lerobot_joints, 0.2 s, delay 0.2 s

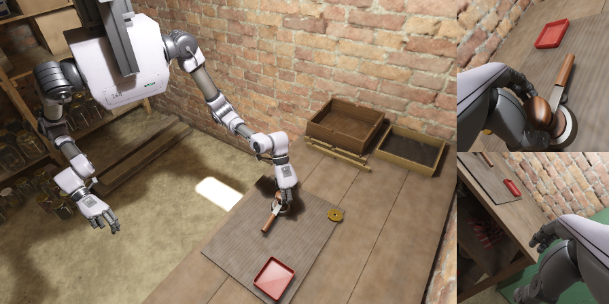R joints -45 18 133 22 -33 -27, 292 -278 140, 35 -6 -93, 82 51 28, 68, tips 15 5 125, 24 89 126, 5 88 125, -11 40 66, -27 37 60. L joints 5 19 94 29 -64 -17, 504 358 98, -1 2 -100, -96 29 1, 56, tips 15 -11 124, 24 -82 125, 5 -82 125, -11 -40 66, -27 -37 60. Torso joints 785. Base. Camera 1040 -135 982, -67 34 -66, 51 86 -8
{"right_j1.pos": -44.8, "right_j2.pos": 18.4, "right_j3.pos": 132.9, "right_j4.pos": 22.2, "right_j5.pos": -32.6, "right_j6.pos": -27.3, "right_grip.pos": 71, "right_thumb_x.pos": 15.2, "right_thumb_y.pos": 5.2, "right_thumb_z.pos": 124.6, "right_index_x.pos": 24.3, "right_index_y.pos": 88.6, "right_index_z.pos": 125.6, "right_middle_x.pos": 5.0, "right_middle_y.pos": 88.2, "right_middle_z.pos": 125.3, "right_ring_x.pos": -11.3, "right_ring_y.pos": 40.2, "right_ring_z.pos": 66.2, "right_little_x.pos": -27.0, "right_little_y.pos": 37.5, "right_little_z.pos": 59.6, "left_j1.pos": 4.6, "left_j2.pos": 19.2, "left_j3.pos": 94.4, "left_j4.pos": 28.9, "left_j5.pos": -63.5, "left_j6.pos": -17.3, "left_grip.pos": 58, "left_thumb_x.pos": 14.7, "left_thumb_y.pos": -11.4, "left_thumb_z.pos": 124.2, "left_index_x.pos": 23.7, "left_index_y.pos": -82.1, "left_index_z.pos": 125.3, "left_middle_x.pos": 5.0, "left_middle_y.pos": -82.0, "left_middle_z.pos": 125.1, "left_ring_x.pos": -11.3, "left_ring_y.pos": -39.9, "left_ring_z.pos": 66.0, "left_little_x.pos": -27.0, "left_little_y.pos": -37.4, "left_little_z.pos": 59.6, "t1.pos": 785.0, "forward.pos": 0.0, "left.pos": 0.0, "turn_left.pos": 0.0}

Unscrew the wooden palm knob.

{"right_j1.pos": -44.8, "right_j2.pos": 18.3, "right_j3.pos": 132.9, "right_j4.pos": 22.0, "right_j5.pos": -32.7, "right_j6.pos": -27.3, "right_grip.pos": 71, "right_thumb_x.pos": 15.4, "right_thumb_y.pos": 5.3, "right_thumb_z.pos": 124.5, "right_index_x.pos": 24.4, "right_index_y.pos": 88.7, "right_index_z.pos": 125.5, "right_middle_x.pos": 5.0, "right_middle_y.pos": 87.7, "right_middle_z.pos": 125.3, "right_ring_x.pos": -11.3, "right_ring_y.pos": 40.2, "right_ring_z.pos": 65.5, "right_little_x.pos": -27.0, "right_little_y.pos": 37.5, "right_little_z.pos": 60.4, "left_j1.pos": 20.2, "left_j2.pos": 24.3, "left_j3.pos": 75.1, "left_j4.pos": 58.2, "left_j5.pos": -86.6, "left_j6.pos": -74.2, "left_grip.pos": 58, "left_thumb_x.pos": 14.6, "left_thumb_y.pos": -11.4, "left_thumb_z.pos": 124.2, "left_index_x.pos": 23.5, "left_index_y.pos": -81.9, "left_index_z.pos": 125.3, "left_middle_x.pos": 5.0, "left_middle_y.pos": -82.2, "left_middle_z.pos": 125.1, "left_ring_x.pos": -11.3, "left_ring_y.pos": -39.9, "left_ring_z.pos": 66.1, "left_little_x.pos": -27.3, "left_little_y.pos": -37.3, "left_little_z.pos": 59.7, "t1.pos": 785.1, "forward.pos": 0.1, "left.pos": -0.1, "turn_left.pos": 0.0}
